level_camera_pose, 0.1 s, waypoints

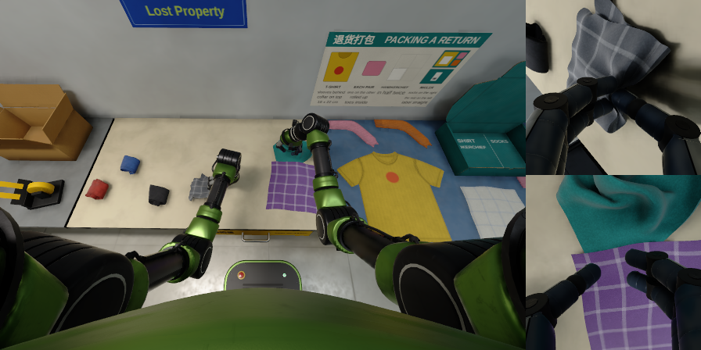R 117 783 538, 2 98 17, 99 0 -13, 23, tips 0 -20 145, 12 19 147, -12 20 147. L -226 860 393, -69 72 -8, 71 69 9, 0, tips 0 7 144, 12 -5 146, -12 -6 145. Base. Head 0 62. Camera 1694, 0 88 47, 100 0 0
R529696385502598517599500487023t500500500i500500500m500500500 L444715348431572492571569509000t500500500i500500500m500500500 B500500500 E500500

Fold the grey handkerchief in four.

R529696385502598517599500487024m500501500 L447716349430571491571570509000t500473483i500523487m500522488 E501500
